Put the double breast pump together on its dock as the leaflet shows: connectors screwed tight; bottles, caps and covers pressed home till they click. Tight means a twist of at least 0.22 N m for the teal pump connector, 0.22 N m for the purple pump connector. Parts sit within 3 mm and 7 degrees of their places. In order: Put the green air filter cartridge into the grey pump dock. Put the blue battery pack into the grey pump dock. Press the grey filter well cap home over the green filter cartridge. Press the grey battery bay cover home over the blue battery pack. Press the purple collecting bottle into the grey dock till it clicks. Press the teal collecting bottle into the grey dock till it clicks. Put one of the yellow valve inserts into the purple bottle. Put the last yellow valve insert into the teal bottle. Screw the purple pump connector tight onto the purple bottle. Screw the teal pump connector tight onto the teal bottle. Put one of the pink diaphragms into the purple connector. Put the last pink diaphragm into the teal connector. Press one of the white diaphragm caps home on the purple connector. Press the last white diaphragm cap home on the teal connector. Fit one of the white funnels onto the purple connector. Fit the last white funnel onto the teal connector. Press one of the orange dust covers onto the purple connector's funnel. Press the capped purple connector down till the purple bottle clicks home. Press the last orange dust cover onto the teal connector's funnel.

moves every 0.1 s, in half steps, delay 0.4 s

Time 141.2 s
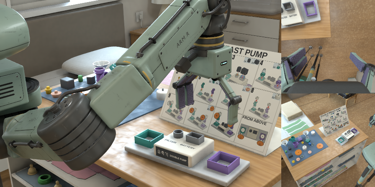C521 R530591457500600500564500423120e471572402

hold
B501501500
B502505501
B504511502
B507516503
B509521503
B511526504
B512530505
B514534506
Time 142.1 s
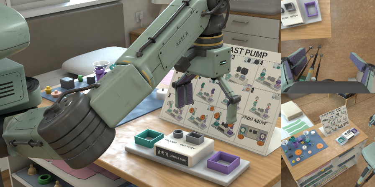C521 R530592459500600500564500423120e471572404

B515537506
B516539506
B517541506
B517542507
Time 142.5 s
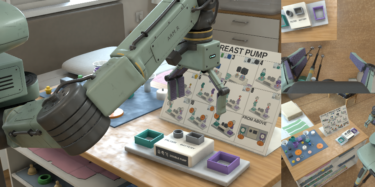C521 R526592472500600500565500424120e468572416

B518544508
B518545508
B518544507
B517542506
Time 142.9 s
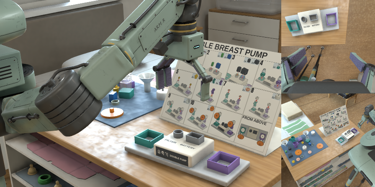C521 R520591491500600500566500425120e463572435

B516539506
B515537506
B514534506
B513530505
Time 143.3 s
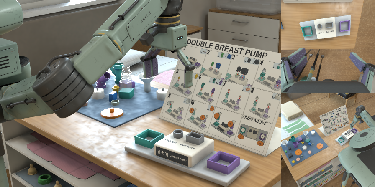C521 R513591514500600500568500426120e457572456

B511526504
B509521504
B507517503
B505512502
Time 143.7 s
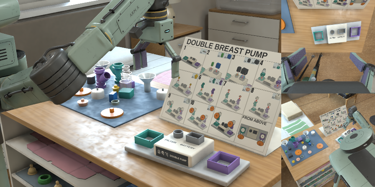C521 R506591533500600500569500428120e451572474

B502506501
hold
hold
hold
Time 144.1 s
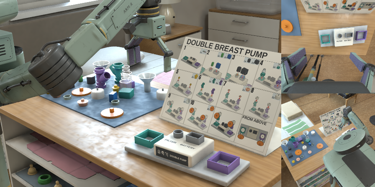C521 R502591544500600500570500428120e448572485

hold
R483508533500504500496e489470505
R468518568500506500490e491460514
R456522590500508500500e507470523
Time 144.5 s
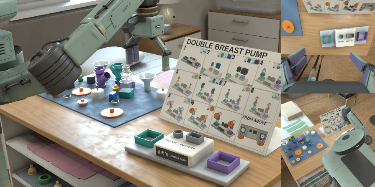C521 R501591546500600500570500429120e447572486

R454524598500508500488e524486530
R451524602500510500500e536494535
R452524603503510501495e549506542
R452526603503510501500e548502550
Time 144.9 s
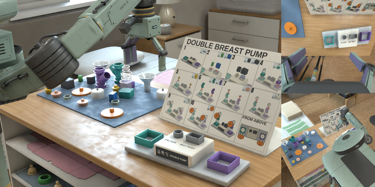C521 R498593552500600500568500427117e446567487

R452526603501508502493e550502558
R451524602500508500500e545496562
R449524603502510499492e540486569
R453524601503510501500
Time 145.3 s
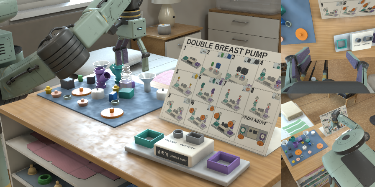C521 R488598573500600499563499422102e453565495

R453526601503510501492e547506584
R453526601503508501500e546510589
R453526601503508501492e540508594
R453522601502510499500e533506600
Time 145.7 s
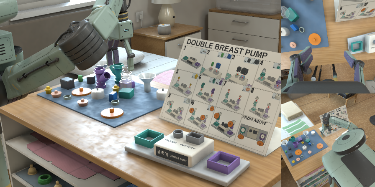C521 R478604595500600499557499418092e463563509

R452524603502510499492e535524608
R453526601502508499500e526522608
R453526601501508502493e512508606
R453524601503510501500e501502603
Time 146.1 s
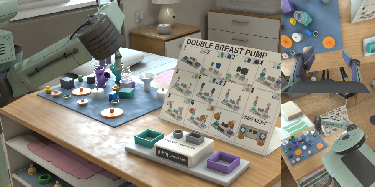C521 R468609616500600499552500414081e472564528

R452524603502510499493e503526611
R455524600502508499500e498532609
R453526601502508499492e485520607
R453526601502510499500e473508601
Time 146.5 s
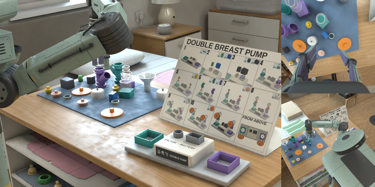C521 R457615638500600499546499411070e477566551

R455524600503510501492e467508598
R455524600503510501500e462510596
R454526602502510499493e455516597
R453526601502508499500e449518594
